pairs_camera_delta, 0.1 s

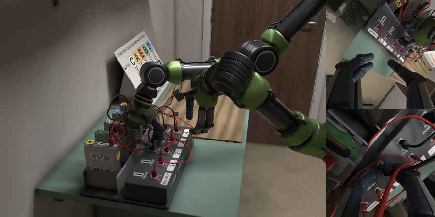R -43 116 1149, 20 85 49, 82 -42 39, 2, tips 0 -1 142, 12 13 144, -12 24 147. L 80 35 940, -18 70 69, -32 -71 63, 31, tips 0 25 146, 12 -23 146, -12 -24 147. Base. Camera 690, -2 -90 -43

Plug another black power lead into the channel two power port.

R: position x=-1 y=+1 z=+1 rotation rx=+0.0 ry=-0.1 rz=+0.1 grip=-2 thumb thumb_x=+0 thumb_y=+22 thumb_z=-15 index index_x=+0 index_y=-30 index_z=-17 middle middle_x=+0 middle_y=+0 middle_z=+0 | L: position x=+0 y=+0 z=+0 grip=+1 thumb thumb_x=+0 thumb_y=+0 thumb_z=+0 index index_x=+0 index_y=+0 index_z=+0 middle middle_x=+0 middle_y=+0 middle_z=+0 | base forward=+0 left=+0 turn_left=+0.0
